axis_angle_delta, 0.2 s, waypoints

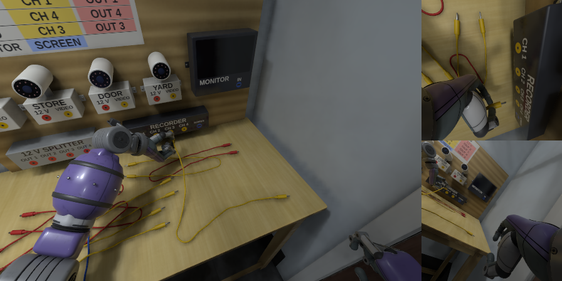R 286 -300 81, 57 5 -82, 82 7 57, 18, tips 17 24 106, 17 70 108, 6 43 75, -10 40 66. L 638 122 95, 70 -70 -11, 7 -8 99, 1, tips 18 -35 106, 19 -56 108, 6 -45 63, -10 -43 56. Base. Head 0 43. Camera 177 0 514, 74 0 -68, 0 -100 0

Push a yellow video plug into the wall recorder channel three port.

right position: 0.0 0.0 0.0; thumb: 0.0 -0.1 -0.1; index: -0.1 0.0 0.0; middle: 0.0 0.1 0.0; ring: 0.0 -0.1 0.0
left position: 1.8 0.9 -2.2; rotation: -0.53 0.14 0.84 0.9; gripper: 0.0; thumb: 0.1 -0.5 -0.2; index: 0.1 0.5 -0.3; middle: 0.0 0.1 0.1; ring: 0.0 0.0 0.0
base: 0.0 0.0 0.0
